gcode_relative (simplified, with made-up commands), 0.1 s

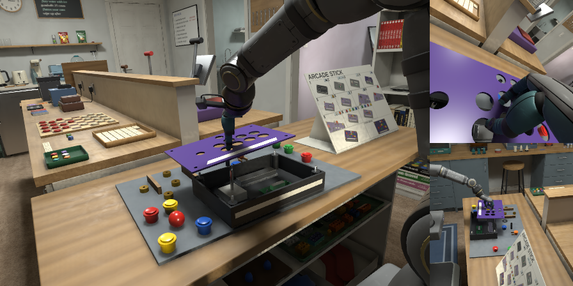R 539 -32 140, 8 5 -100, 86 -51 5, 13, tips 13 21 104, 12 56 105, 6 38 52. Base. Camera -5 317 358, 82 -47 -31, -51 -86 -6

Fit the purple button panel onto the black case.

G91 G1 X-13.1 Y-10.2 Z-0.2 A0.2 B-0.1 C0.2 S0.0
